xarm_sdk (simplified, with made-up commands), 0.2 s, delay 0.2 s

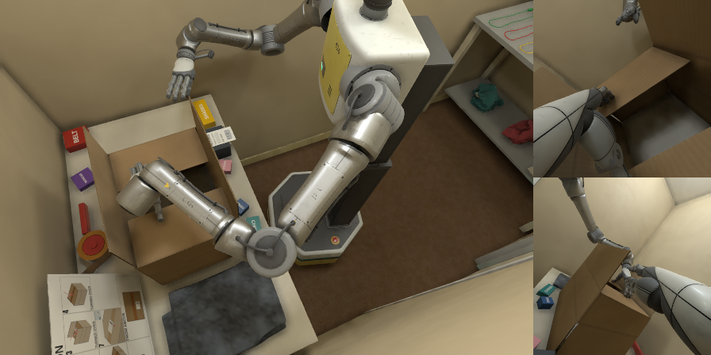R 583 -122 1064, 10 63 -77, 9 76 64, 39, tips 30 105 101, 29 155 105, 5 166 111, -19 157 106. L 671 238 1028, 0 0 -100, -38 93 0, 104, tips 6 39 114, 25 -143 111, 6 -143 112, -11 -143 108. Base. Camera 383 680 1886, -6 -49 -87, -100 9 2
right.set_servo_cartesian([583.0, -121.6, 1063.9, 140.3, 1.1, 172.7])
right.set_gripper_position(323)
right.move_thumb(30.4, 104.6, 101.1)
right.move_index(28.6, 154.8, 104.8)
right.move_middle(4.6, 165.6, 110.5)
right.move_ring(-18.7, 156.7, 105.5)
left.set_servo_cartesian([670.5, 237.8, 1028.1, 179.9, 0.3, -157.9])
left.set_gripper_position(850)
left.move_thumb(5.7, 39.5, 114.4)
left.move_index(24.7, -142.6, 111.4)
left.move_middle(6.4, -142.5, 112.1)
left.move_ring(-11.4, -143.1, 108.1)
base.move(0.0, 0.0, 0.0)

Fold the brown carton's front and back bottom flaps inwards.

right.set_servo_cartesian([500.2, -90.1, 1089.7, 127.6, 0.1, 167.8])
right.set_gripper_position(321)
right.move_index(29.0, 154.7, 104.4)
right.move_middle(4.3, 164.9, 111.0)
left.set_servo_cartesian([669.9, 238.5, 1026.6, 180.0, 0.0, -157.9])
left.move_thumb(5.7, 38.5, 115.4)
left.move_index(24.7, -142.4, 111.5)
left.move_middle(6.6, -139.7, 113.8)
left.move_ring(-11.3, -142.7, 108.6)
